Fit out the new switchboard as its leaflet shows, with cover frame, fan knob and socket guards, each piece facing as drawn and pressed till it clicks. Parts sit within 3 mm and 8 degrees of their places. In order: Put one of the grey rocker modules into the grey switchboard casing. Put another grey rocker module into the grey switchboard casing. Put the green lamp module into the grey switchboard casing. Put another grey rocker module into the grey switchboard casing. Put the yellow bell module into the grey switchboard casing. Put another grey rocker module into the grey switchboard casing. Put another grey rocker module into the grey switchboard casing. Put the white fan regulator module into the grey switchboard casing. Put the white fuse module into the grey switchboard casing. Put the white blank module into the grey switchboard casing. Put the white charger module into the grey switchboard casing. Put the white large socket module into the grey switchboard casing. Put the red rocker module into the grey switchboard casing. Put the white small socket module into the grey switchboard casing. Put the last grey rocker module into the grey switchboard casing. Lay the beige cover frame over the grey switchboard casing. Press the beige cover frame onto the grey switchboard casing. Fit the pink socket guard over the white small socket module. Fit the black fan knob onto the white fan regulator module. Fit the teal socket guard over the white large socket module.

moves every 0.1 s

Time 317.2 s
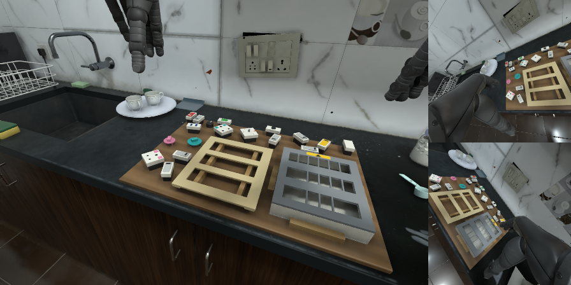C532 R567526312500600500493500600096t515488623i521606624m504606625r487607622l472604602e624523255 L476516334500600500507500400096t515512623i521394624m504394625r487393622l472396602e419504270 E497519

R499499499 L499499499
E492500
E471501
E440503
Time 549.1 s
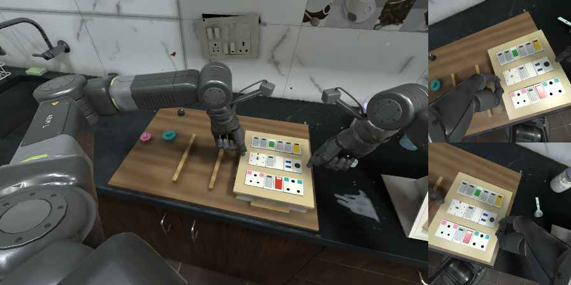C546 R562611328459582459530554579000t533578595i529610622m505540564r490538559l478538555e608562256 L515610339520582446493446416000t533422595i529390622m506460564r490463559l478463555e424565340 E538544

R497501499 L503501498
hold
hold
L500499498
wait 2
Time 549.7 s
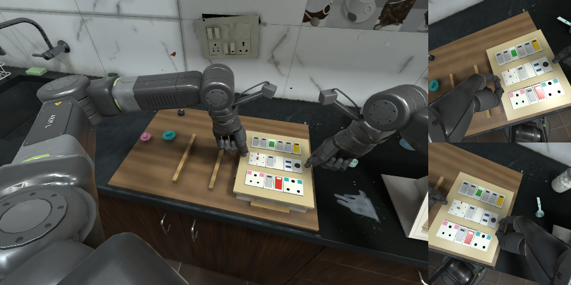C546 R561611329459582459529554579000t533578595i529610622m505540564r490538559l478538555e608562257 L515611339520582446493446416000t533422595i529390622m506460564r490463559l478463555e425565340 E538544

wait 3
R500500499 L499500498
R499502499501499499500 L499502497
R499504498 L500504498
R500504498 L500505498
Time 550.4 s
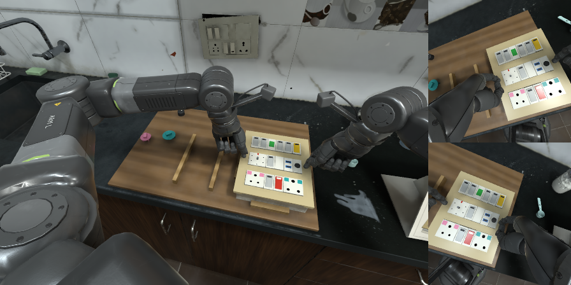C546 R561612329460582460529553580000t533578595i529609622m505540564r490538559l478538555e608563257 L515612339520582447493447416000t533422595i529391622m506460564r490463559l478463555e425566340 E538544

R501505498i500501499 L500506498
R501507499 L500508498
R500509499i499501499 L501509498i500498499
R500510499 L501510498
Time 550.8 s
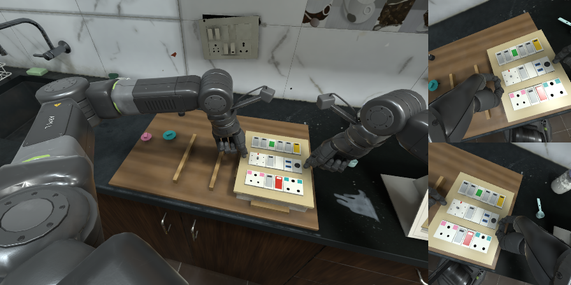C546 R562613330460583462530551581000t533578595i529607622m505540564r490538559l478538555e609563257 L515613340521583449493449414000t533422595i529393622m506460564r490463559l478463555e425566341 E538544

R500512498 L501512498i500496498
R501500500499500500500i499504499 L501499500499500500500
Li500495499
Ri499504499 L502499501
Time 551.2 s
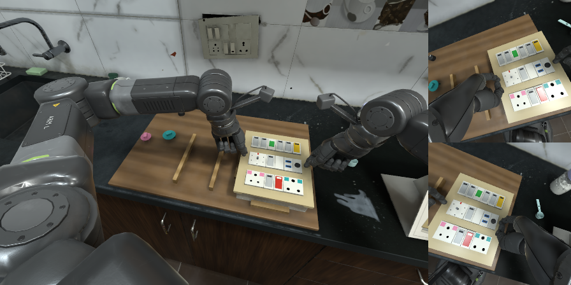C546 R561613330460584462530550581000t533578595i528608622m505540564r490538559l478538555e609563256 L515613340522584450493450414000t533422595i529390621m506460564r490463559l478463555e424566340 E538544

hold
R501500498i500504499
Ri500504499
R501500499i500504499 L501499498
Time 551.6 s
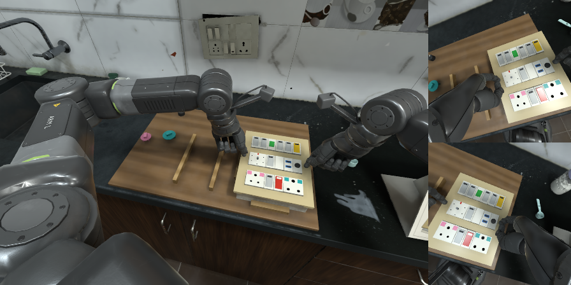C546 R562613330460583462530551581000t533578595i528609622m505540564r490538559l478538555e609563257 L515613340521583449493449414000t533422595i529390621m506460564r490463559l478463555e424566340 E538544

R501497499 L501496499
R501493499 L501493499
R501488499 L501488499i500501500
R500486498i500498500 L500486498
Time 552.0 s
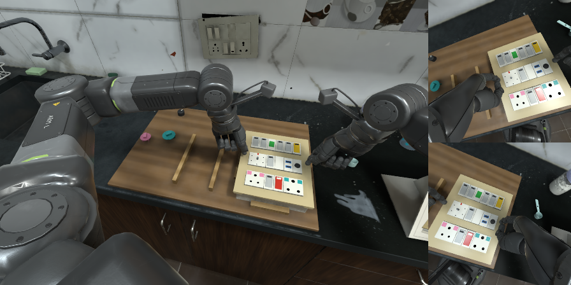C546 R562610329460583461530552580000t533578595i528612621m505540564r490538559l478538555e608562256 L515610339521583448493449415000t533422595i529390621m506460564r490463559l478463555e424565340 E538544

R499487498 L500487498
R500490498 L500490499
hold
hold
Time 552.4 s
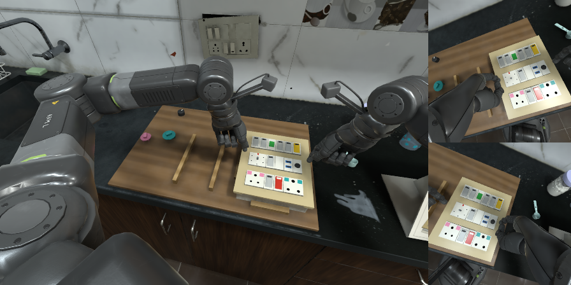C546 R562607329460583461530552580000t533578595i528610621m505540564r490538559l478538555e608560257 L515607340521583448493449415000t533422595i529390621m506460564r490463559l478463555e425564340 E538544

L500499498
L500499498
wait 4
R499499498
hold
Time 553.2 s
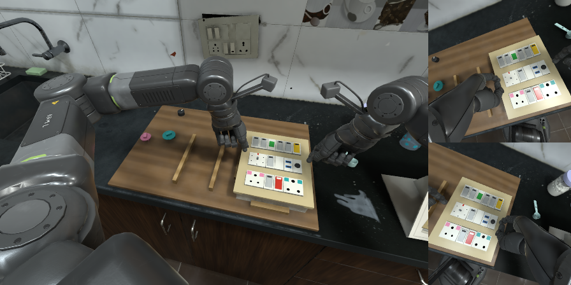C546 R561607329460583461530552580000t533578595i528610621m505540564r490538559l478538555e608560257 L515607339521583448493448415000t533422595i529390621m506460564r490463559l478463555e425564340 E538544

hold
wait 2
Lt499510511i499501501m500502507
Lt495535527i497502502m499497530r500499501
Lt490563531i496503503m499473554r500499503l501499501
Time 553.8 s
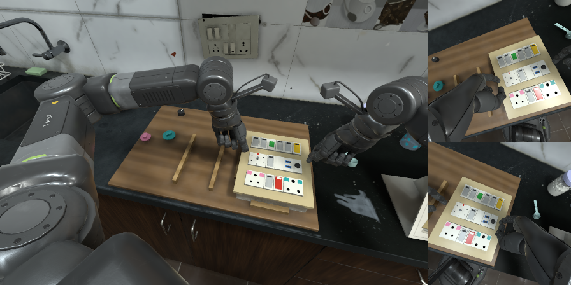C546 R561607329460583461530552580000t533578595i528610621m505540564r490538559l478538555e608561257 L515607339521583448493448415000t531442614i527391623m505461584r490462559l478463555e425564340 E538544

Lt486576518i496503502m501440551r500498506l501499504
Lt486557503m501443529
Lt491533496m501464507
Lm501482500r500500502
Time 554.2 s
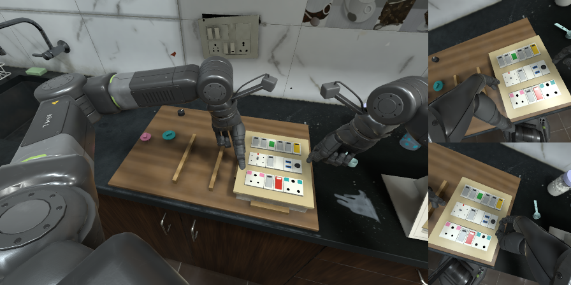C546 R561607329460583461530552580000t533578595i528610621m505540564r490538559l478538555e608561257 L515607339521583448493448415096t516510624i524394624m506401625r490460564l479462558e425564340 E538544

Lr500499502l500499501
hold
R500498499 L499499500501501500500t500493501i500505501m500506499
R501494499 L494499502502503499500t500488501i500510501m500512500
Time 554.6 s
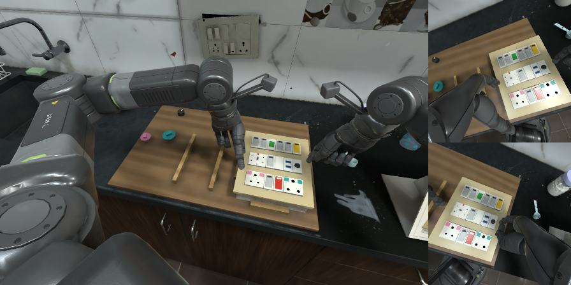C546 R561607329460583461530552580000t533578595i528610621m505540564r490538559l478538555e608560257 L515607340521583449492449414096t515508624i524397625m507398625r490460566l479461559e425564340 E538544

R501489498 L487498505504506498500t500484501i500512501m500512500
R501481497501500500500 L477498511507510496500t500487500i500512500m500512500
R502475494 L467498517510515495500t500487500i500512500m500512500
R508468487501500499500 L457498523513519493500t500486500i500512500m500512500
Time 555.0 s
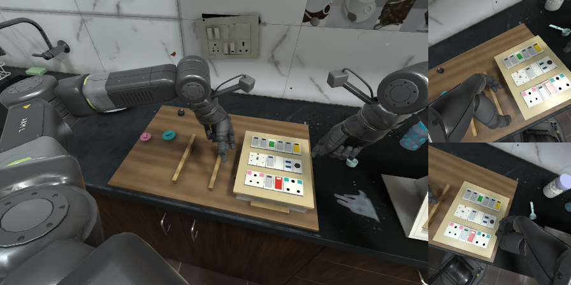C546 R562599328460583462530551581000t533578595i528610621m505540564r490538559l478538555e609557256 L504607346517587455475459412062t515490624i524413625m507414625r490460566l479461559e414562334 E538544

R515465478502500498500e515480482 L450497527514523493500t500485500i500512500m500512500
R522465468504499496500e521479472 L447498527515525493500t500488500i500512500m500512500
R529468459504499496500e526482460 L447498528515526494500t500491500i500512500m500512500
R534473451505499495500e528487451 L446497529515527495500t500499500i500506500m500505500
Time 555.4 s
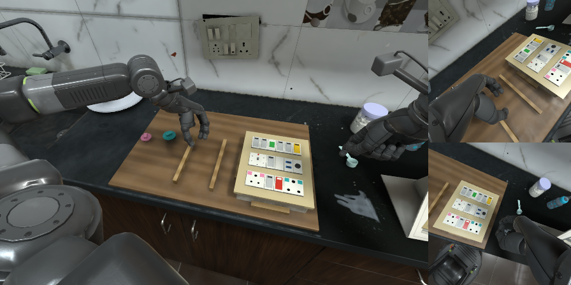C546 R573586315465587466532545584000t533578595i528610621m505540564r490538559l478538555e618550245 L483607358512594468443481420033t515476624i524428626m507429625r490460566l479461559e396555317 E538544

R537480448505499495500e527493445 L447498529514528496500t501492498i500505499m500505499r500500498l500500499
R538488446505499494500e524499441 L446498529514528497500t500499500i500503500m500503500r500500499l501500500
R538493447505499494500 L447500529514528498500t500498500i500504500m500504500r500501500e490499484
R538497447505499494500 L446504529513528500500t500499500i500501500m500501500r500500501l500500501
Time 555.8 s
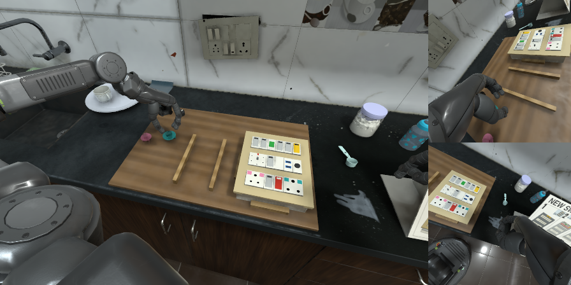C546 R588582294473593474534535587000t533578595i528610621m505540564r490538559l478538555e628549221 L460607370506598483416496446026t515474624i524433625m507433625r490460566l479461559e389551307 E538544

R538500446505499494500 L447510529512528501500t501485496i499507498m499507497r500500498l500500499
R538500447505499494500 L452517526511526501500t500499500i500501500m500501500r500499500l500500501
R539500447505500495500 L459524523510523501500t500494499i500504499m500504499r500500499l500500499
R539500447506499495500 L469527518508518502500t499507502i501497501m500498502r500500501l500500501
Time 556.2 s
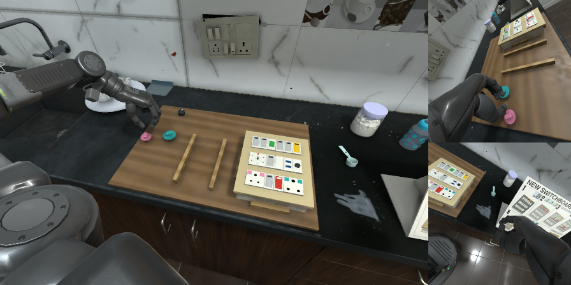C546 R605582273481596482536524590000t533578595i528610621m505540564r490538559l478538555e631552193 L440615381502600497403501477016t516467623i523436624m506436624r490460565l479461559e389553309 E538544

R538500447505499494500 L479525512506513502500i500498501m500498501r500500501
R538500446505499494500 L489519506503507502500i500498501
R538500447505500494500 L496510502
R538500447506500494500 L500504500501501501500
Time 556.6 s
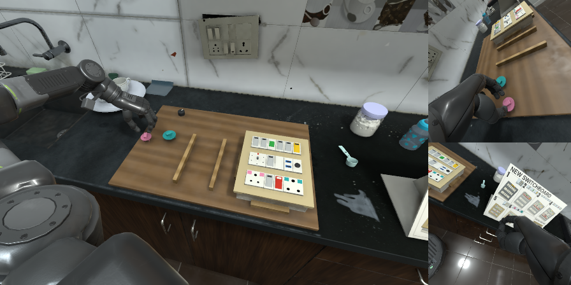C546 R620582252489599490537514592000t533578595i528610621m505540564r490538559l478538555e623554163 L436622384500600500401500486023t515472624i523434625m506434625r490460566l478461560e392554312 E538544

R538500448506499494500
R537500449505499495500e461500451
R535500454505500495500e464502462
R529500462504500496500e471504472
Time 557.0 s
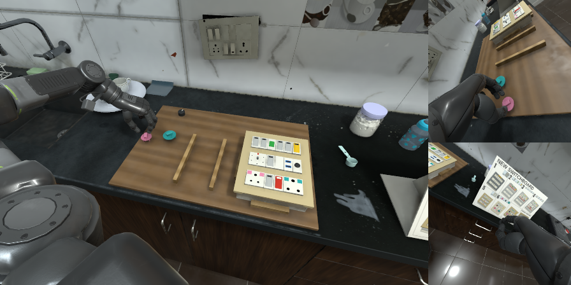C546 R636582233497600498537503593000t533578595i528610621m505540564r490538559l478538555e607554143 L436622384500600501401500486024t515472624i523434625m506434625r490460566l478461560e392554313 E538544

R523501470503500497500
R516500481502499497500
R510500489
hold
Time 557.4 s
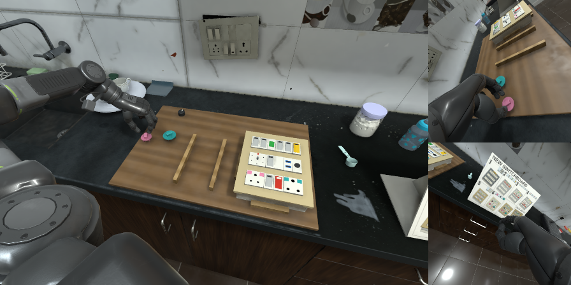C546 R641582226500600501536500593000t533578595i528610621m505540564r490538559l478538555e601555137 L436622384500600501401500486024t515472624i523434625m506434625r490460566l478461560e392554313 E538544

R502500499
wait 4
R501500502 L501499501
R501501503 L502500502
R502501503
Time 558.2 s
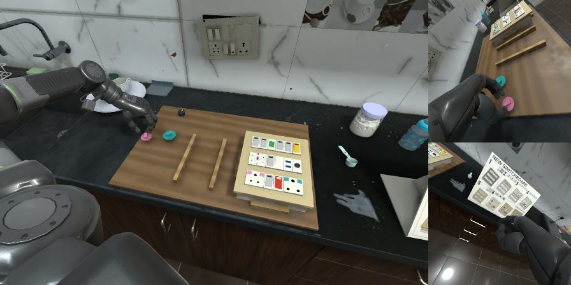C546 R641582226500600500536500593000t533578595i528610621m505540564r490538559l478538555e601555137 L436622384500600501401500486024t515472624i523434625m506434625r490460566l478461560e392554313 E538544

hold
hold
hold
L500502500499497500500
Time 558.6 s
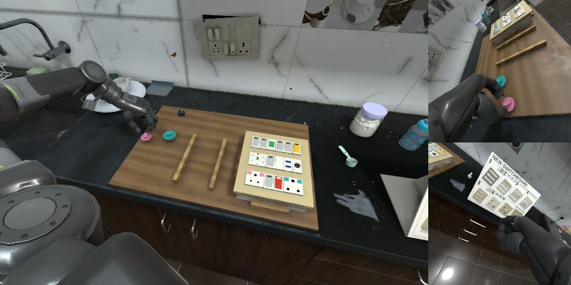C546 R642582226500600500536500593000t533578595i528610621m505540564r490538559l478538555e601555137 L436622384500600501401500486024t515472624i523434625m506434625r490460566l478461560e392554313 E538544

L499505500499495499500
L499509500499496500500
L500510501
L502509501
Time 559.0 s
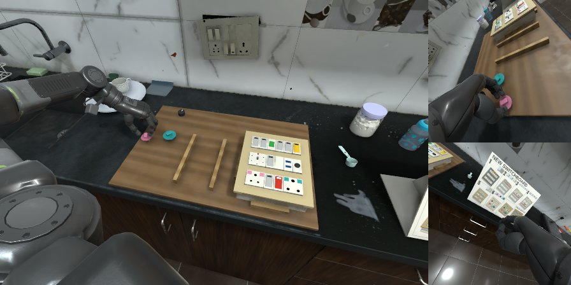C546 R642582226500600500536500593000t533578595i528610621m505540564r490538559l478538555e601555137 L436626384500600499402500481024t515472624i523434625m506434625r490460566l478461560e392554313 E538544

L502507501
L501504500
hold
hold
hold
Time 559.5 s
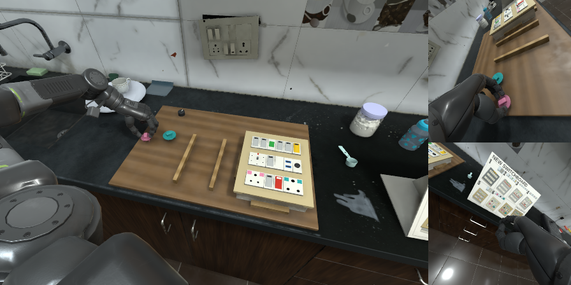C546 R642582226500600500536500593000t533578595i528610621m505540564r490538559l478538555e601555137 L436627384500600500402500481024t515472624i523434625m506434625r490460566l478461560e392555314 E538544

hold
L501500501t500496500i500505500m500505500
hold
Lt500496500i500505500m500505500
Lt500497500i500499500m500505500
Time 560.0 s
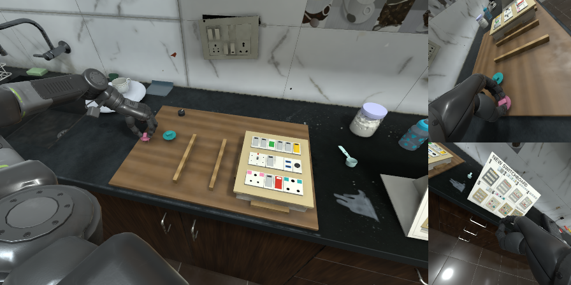C546 R642583226500600500536500593000t533578595i528610621m505540564r490538559l478538555e601555137 L436628384500600500402500481015t515468624i524439626m506439625r490460566l478461560e392555314 E538544

Lt500502500m500505500
Lm500505500
Lm500505500
Lt501492498i500505499m500503498r500500499l500500499
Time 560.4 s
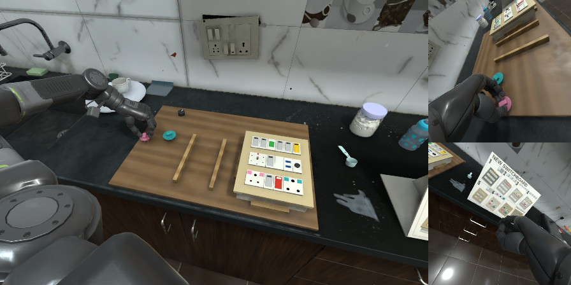C546 R642583226500600500536500593000t533578595i528610621m505540564r490538559l478538555e601555137 L436627384500600500402500481015t515470624i524437626m506445626r490460566l478461560e392555314 E538544

Lt502483495i499509497m500505496r500500497l501500497
Lt502477492i498512496m499508495
L502496500t501481493m499510495r500500497l501499497
L503490500t500483494r500500497l501500497
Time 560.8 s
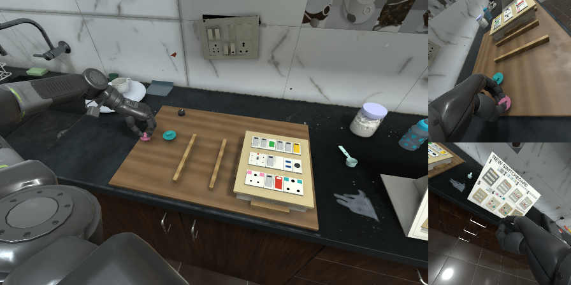C546 R642582226500600500536500593000t533578595i528610621m505540564r490538559l478538555e601555137 L436627384500600500402500481007t516465623i523441624m506444624r490460562l479460556e392555313 E538544

L508480497500501500500l501500498
L516469491500502500500r500500497l500500498
L528464484500503500500t501482493r500500497l500500498
L540467478500505500500
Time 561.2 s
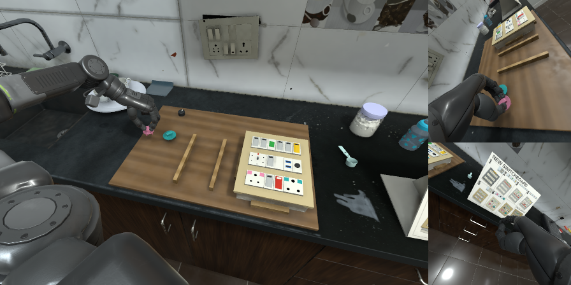C546 R642582226500600500536500593000t533578595i528610621m505540564r490538559l478538555e601555137 L444615379500600500401500484007t516465623i523441624m506445624r491460559l479461554e390553311 E538544

L550477473500506500500r500499498l500499498
L555488470500507500500
L556496468499508499500
L557499467499508499500t500483493r499499499l500499499
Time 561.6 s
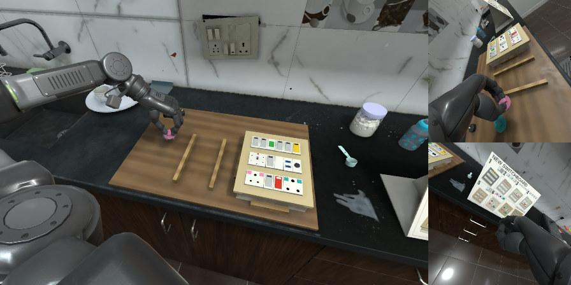C546 R642583226500600500536500593000t533578595i528610621m505540564r490538559l478538555e601555137 L466610367500600500400500495007t516465623i523441624m506444624r491459558l479460552e391553312 E538544

L558499467500507499500
L558499467500507500500
L557499468500508500500t499483494r500499499l500499499
L557500468500508499500
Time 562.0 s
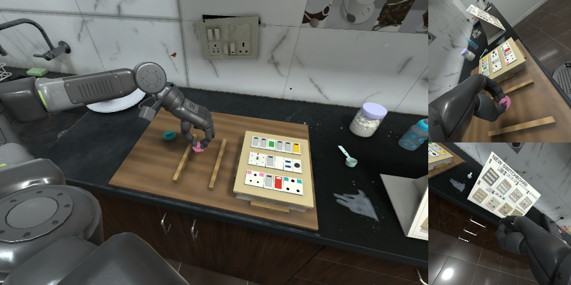C546 R642583226500600500536500593000t533578595i528610621m505540564r490538559l478538555e601555137 L490610354500600500400500506007t515465623i523442624m506444624r490458556l478458551e397556320 E538544

L557500468500507499500e528511529
L556499468500507500500
L555498469500507500500
L552500470499507499500
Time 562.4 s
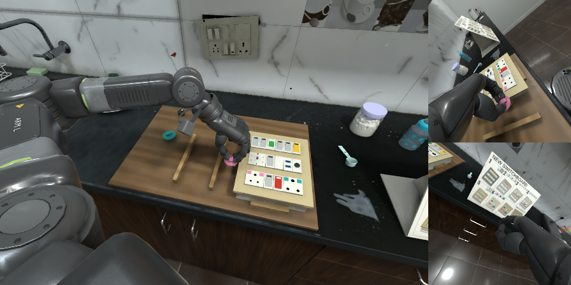C546 R641582226500600500536500593000t533578595i528610621m505540564r490538559l478538555e601555137 L512610341500600500401500516007t515465623i523442624m506444624r490458556l478458551e411561333 E538544

L544501475500506499500
L533504481500504499500
R499499501 L522506487500503500500
L511507494e510502505
